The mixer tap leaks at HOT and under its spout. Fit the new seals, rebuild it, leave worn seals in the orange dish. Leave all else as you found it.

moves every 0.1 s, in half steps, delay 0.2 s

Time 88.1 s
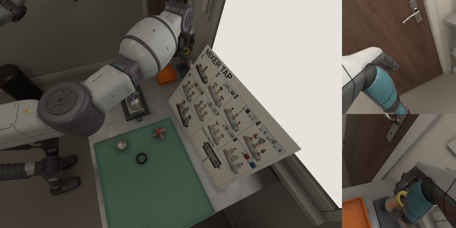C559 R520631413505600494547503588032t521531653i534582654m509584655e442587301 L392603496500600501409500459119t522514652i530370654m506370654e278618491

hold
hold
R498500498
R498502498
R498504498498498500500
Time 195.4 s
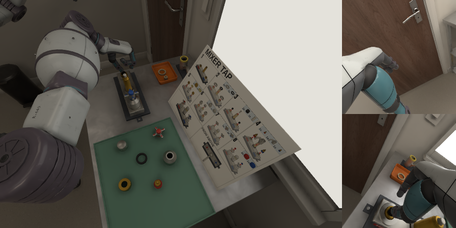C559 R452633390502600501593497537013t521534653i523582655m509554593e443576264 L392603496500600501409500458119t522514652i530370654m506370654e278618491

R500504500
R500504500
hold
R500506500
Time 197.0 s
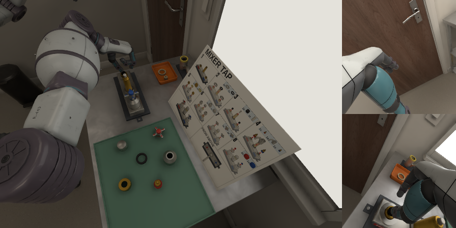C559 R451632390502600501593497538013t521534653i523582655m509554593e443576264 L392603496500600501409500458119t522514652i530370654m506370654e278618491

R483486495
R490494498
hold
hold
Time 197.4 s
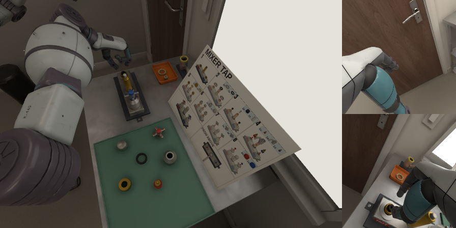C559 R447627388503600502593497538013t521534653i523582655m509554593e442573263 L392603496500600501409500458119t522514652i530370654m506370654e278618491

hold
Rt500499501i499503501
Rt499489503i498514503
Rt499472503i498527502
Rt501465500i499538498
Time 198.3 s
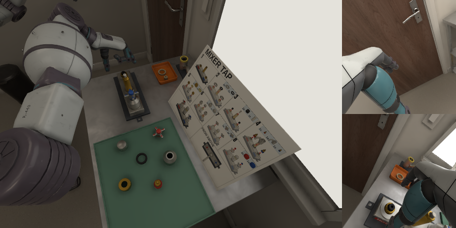C559 R447627388502600501593497538080t521490653i522627654m509554593e442573263 L392603496500600501409500458119t522514652i530370654m506370654e278618491

hold
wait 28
R500484498t500505501i499499500
R501466496t500508501i499496501e495480495
R505442481t500510501i499493501e490468477
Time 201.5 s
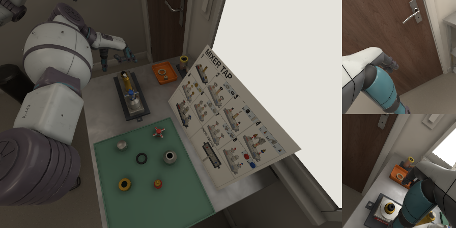C559 R447627388502600501593497538084t521487652i522628653m509554593e442573263 L392603496500600501409500458119t522514652i530370654m506370654e278618491

R511432464502500500500t500510500i500493500e488472459
R520442436505500503500t500511500i500493499e484488424
R527462413507498505500t500511500i500494499e478502398
R534484393509500505500t500510500i500493499e473522377
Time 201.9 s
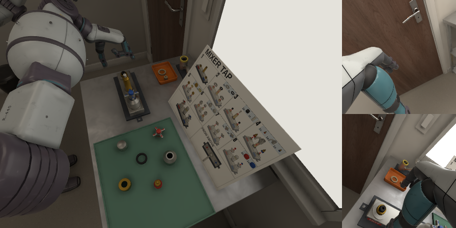C559 R449614381502600503593497538063t522501653i521615655m509554593e440568255 L392603496500600501409500458119t522514652i530370654m506370654e278618491

R533492388509500505500t500510496i500491500e465530370
R535500385509500505500t501511489i500490496e457534371
R535502387507500505500t502510484i501490490e452536378
R535502387507500505500t502507486i502491485e445534383
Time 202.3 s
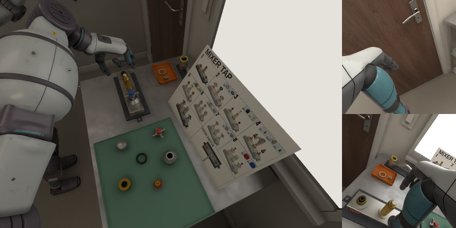C559 R455612362500600508593497538046t522514651i521606655m509554593e435571236 L392603496500600501409500459119t522514652i530370654m506370654e278618491

R535502387507500505500t501504491i501496491e440534390
R535504387509500505500i501497492e432532391
R533506388509500505500t500502497i500499501
R533512388509500505500t500504498i500497502m500500497
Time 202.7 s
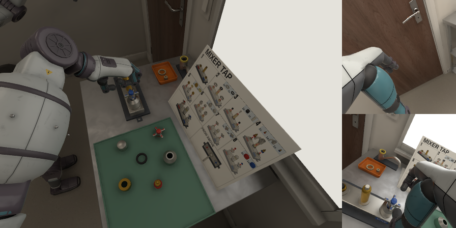C559 R462612340497599514593498538031t524523635i523596641m509554593e424578211 L392603496500600501409500459119t522514652i530370654m506370654e278618491

R533522388509500505500t500499500i500499498m500501500
R534532391509500505500t500499503i501498497m499500500
R534542395507500505500t500501502i501497497m500500497
R533550398507500505500t500500499i500501498m500500501
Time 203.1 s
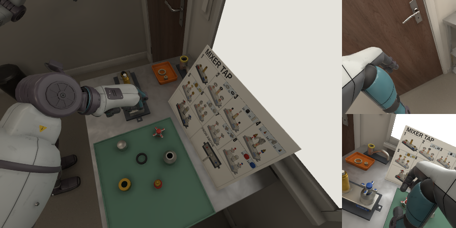C559 R468615317494598520593498538028t524525633i524593639m509554592e410586192 L392603496500600501409500459119t522514652i530370654m506370654e278618491

R531556400509500505500t500500499i500501500
R528564407509500505500t500502499i500499499m500500499
R525574417509500505500t500499499i500500498m500500501
R519580442
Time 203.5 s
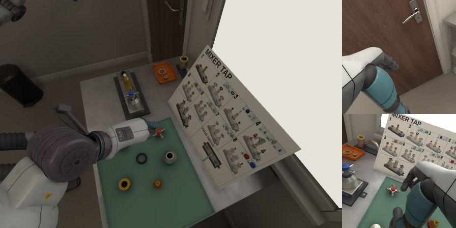C559 R475627295490596526592500538028t524525634i524592637m509554592e391593176 L392603496500600501409500459119t522514652i530370654m506370654e278618491

R513576466t500498500
R506558485
R501538494
R500518498
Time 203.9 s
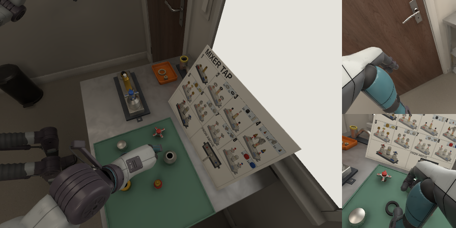C559 R478641286488595528592500538029t524524633i524592635m509554593e386595173 L392603496500600501409500458119t522514652i530370654m506370654e278618491

hold
hold
hold
R497508507
R494518511
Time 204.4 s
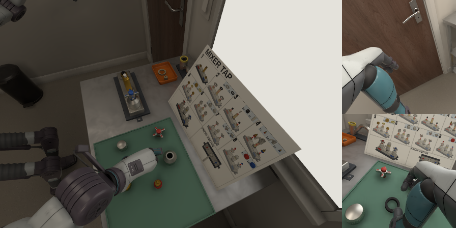C559 R478644286488595528592500538029t524524633i524592635m509554593e385596172 L392603496500600501409500458119t522514652i530370654m506370654e278618491

R492532515
R493538517
R494534515
R497522509
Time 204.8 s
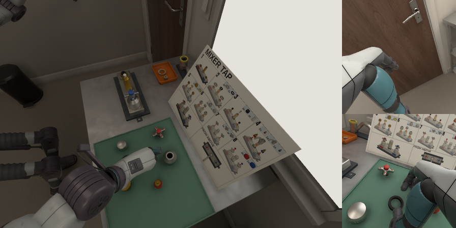C559 R477649288488595528592500538029t524524633i524592635m509554593e386596173 L392603496500600501409500458119t522514652i530370654m506370654e278618491

R498512502
hold
hold
hold
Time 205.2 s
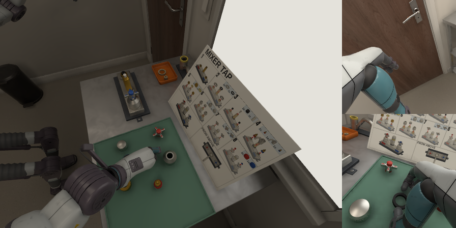C559 R476653290488595528592500538029t524524633i524592635m509554593e387597173 L392603496500600501409500458119t522514652i530370654m506370654e278618491

R500500500500502500500
R500502500
R500504500
R500506500
R500506500
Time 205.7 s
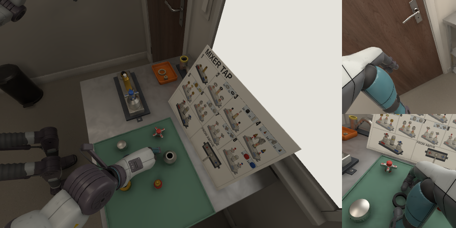C559 R476653290489595528593500537029t524524633i524592635m509554593e386597173 L392603496500600501409500458119t522514652i530370654m506370654e278618491

R500506500
R500504500
R500500500
hold
hold
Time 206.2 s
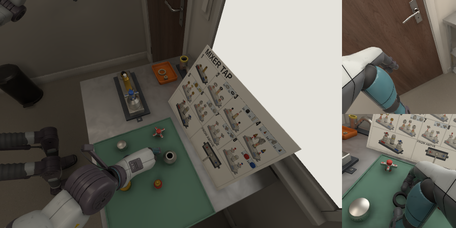C559 R476654290489595528593500537029t524524633i524592635m509554593e386597173 L392603496500600501409500458119t522514652i530370654m506370654e278618491

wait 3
Rt500502500i500497500
Rt501506500i501494500
Rt500509500i501491500
Rt500506500i500500501
Rt500500499i500500499m500500498
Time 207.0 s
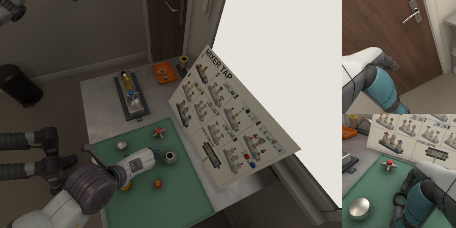C559 R476654290489595528593500537023t524528633i525588635m509554593e386597173 L392603496500600501409500458119t522514652i530370654m506370654e278618491

Rt500500499i500499499m500499496
Ri500497499
Rt500501500m500500496
Rt500502500i500498500m500500496
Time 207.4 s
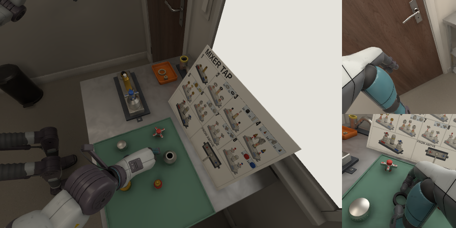C559 R476654290489595528593500537021t524529633i525587635m509554590e386597173 L392603496500600501409500458119t522514652i530370654m506370654e278618491

Rt500503500i500498500m500500496
Rm500500497
R500498500i500497499m500501497
R500488500
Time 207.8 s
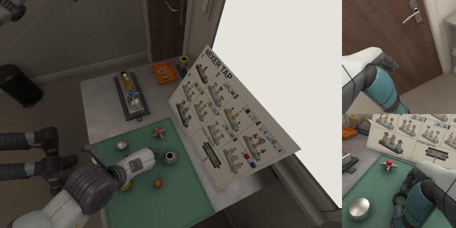C559 R476654290489595528593500537019t524530633i525586635m509554585e386597173 L392603496500600501409500458119t522514652i530370654m506370654e278618491

R500474500
R498448510
R494424523t500503499i500498500
R487416549
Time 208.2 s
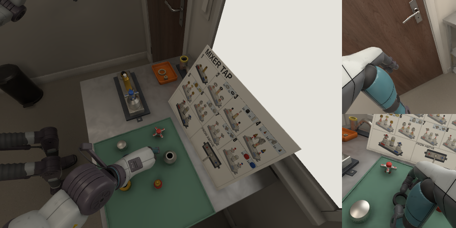C559 R476650290489595528593500537019t524530633i525585635m509555583e386597173 L392603496500600501409500458119t522514652i530370654m506370654e278618491

R483424570
R479434586
R478440593
R476444595500498500500e567484552
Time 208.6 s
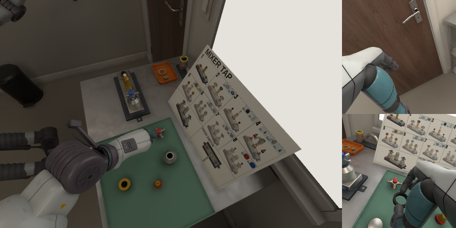C559 R473633303489595529593500537018t524531633i525585635m509555583e395595179 L392603496500600501409500458119t522514652i530370654m506370654e278618491

R476444595e565478555
R477450597
R475458601
R474470605
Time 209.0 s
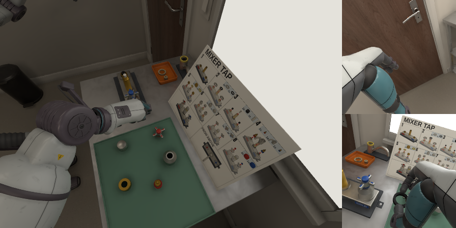C559 R469623319489595528593500538018t524531633i525585635m509555583e405593187 L392603496500600501409500458119t522514652i530370654m506370654e278618491

R472480608e567480581
R474488605e564482583
R474492603e557482580
R477496589
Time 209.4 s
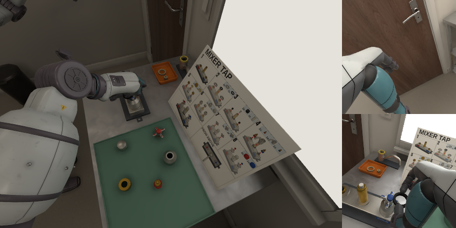C559 R463617341488595528593500538018t524531633i525585635m509555583e419589202 L392603496500600501409500458119t522514652i530370654m506370654e278618491

R483498572t501502500i501497499
R489508544
R494512523
R497510509
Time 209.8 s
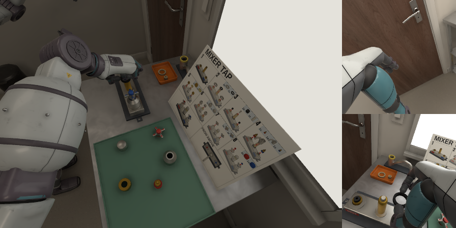C559 R459617357489595528593500538018t524531633i526585635m509555583e429587217 L392603496500600501409500458119t522514652i530370654m506370654e278617491

hold
hold
hold
R494504513
R488508526
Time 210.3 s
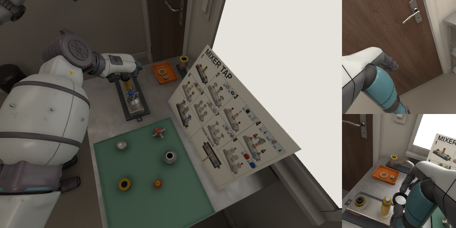C559 R459618359489595528593500538018t525531634i526585635m509555583e430587220 L392603496500600501409500459119t522514652i530370654m506370654e278617491

R484512537e517498532
R486516537e515494530
R490528524e509504519
R496534511
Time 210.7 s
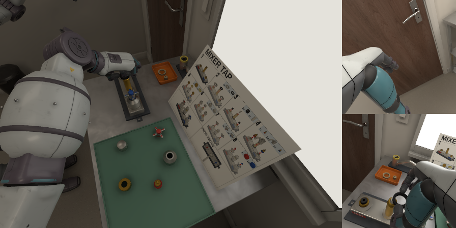C559 R456620365489595528593500538018t525531634i526585635m509555583e433587225 L392603496500600501409500458119t522514652i530370654m506370654e278619491

R498538500
R502530498
R502524500
R500524500
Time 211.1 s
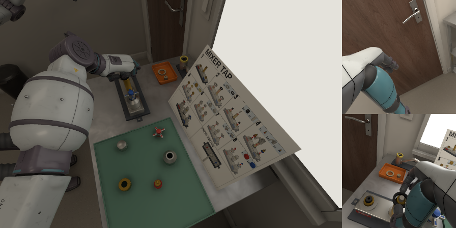C559 R455626367489595528593499538018t525532633i526585634m509555583e434590226 L392603496500600501409500459119t522514652i530370654m506370654e277617491

R500522500
hold
hold
Rt499502500
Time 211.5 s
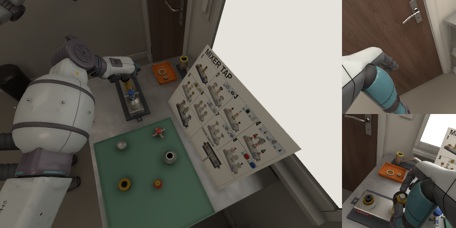C559 R455627367489595529593499538018t525532632i526585634m509555583e434590225 L392603496500600501409500458119t522514652i530370654m506370654e277617491

R500512500
R500508500
R500498500
R500496500
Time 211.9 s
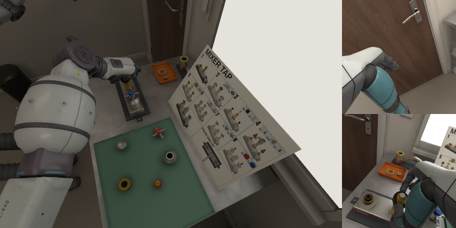C559 R456628367489595529593499538017t525532632i526585634m509555583e434591225 L392603496500600501409500458119t522514652i530370654m506370654e277617491

R500500500
R500504500i500497500
R500510498
R498510498
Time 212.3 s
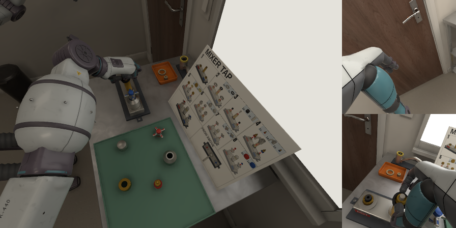C559 R456628367489595528593500538015t524534632i526584634m509555583e434590226 L392603496500600501409500458119t522514652i530370654m506370654e278617491

hold
R502500500
hold
R500502500
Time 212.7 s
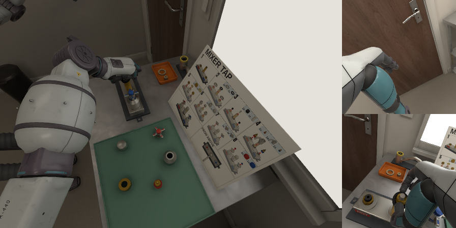C559 R456628367489595529593499538015t525534632i526584635m509555583e434591226 L392603496500600501409500458119t522514652i530370654m506370654e277617491

Rt500501500i500497499
hold
Ri500498500
R496502499t500498500i500501500m500500503
R491502497t500494502i499504500m500500507
R489502496t500492503i499506500m500500509
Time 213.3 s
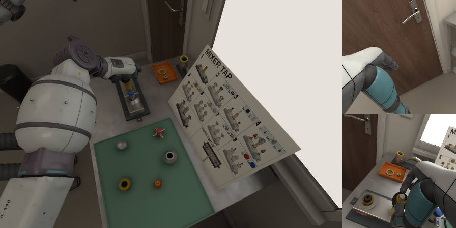C559 R456628367489595528593500538014t524535632i526583635m509555583e434591226 L392603496500600501409500458119t522514652i530370654m506370654e277617491

Rt499492502m500500507
R496502499502500498500t500496500i500502501
R498504498503500491500t500499499i500501501
R498508498507500483500
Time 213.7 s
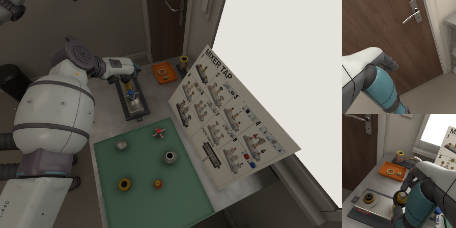C559 R455628367489595528593499538025t524526635i525590635m509554593e433591225 L392603496500600501409500458119t522514652i530370654m506370654e277617491

R498510500509500478500
R498512500510500476500i500499500
R500508500509500478500i500498500
R500506500506500487500
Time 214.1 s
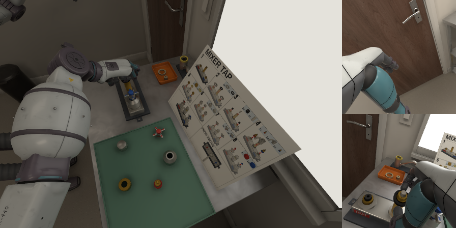C559 R455629367500594533592487538026t524526634i525592636m509554593e433593223 L392603496500600501409500459119t522514652i530370654m506370654e277617491

R500502500i500497499
hold
Ri500497499
Rt500501500i500498500
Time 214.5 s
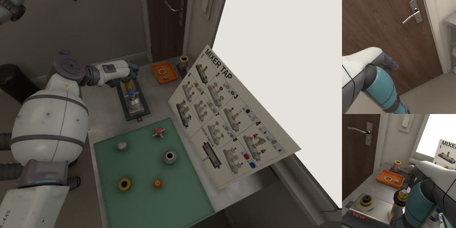C559 R455630367508593536590478537026t524526634i525591635m509554593e432596221 L392603496500600501409500458119t522514652i530370654m506370654e277617491

R498502498502500498500t500504500i500499500
R498500498501500496500t500505500e498494498
R500500500501500496500i500499500
R500500500501500496500i500499500
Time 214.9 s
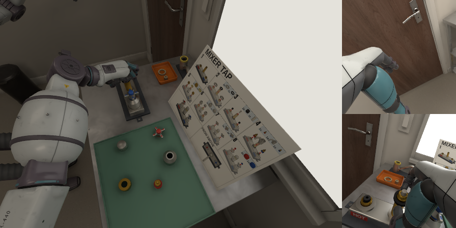C559 R455630367509593537590477537024t524528634i524591635m509554593e432596221 L392603496500600501409500458119t522514652i530370654m506370654e277617491

R502502500
R502500500502500498500
R502500500t500498499i501497499m500500499
R502500500t500500499i501496499m500499496
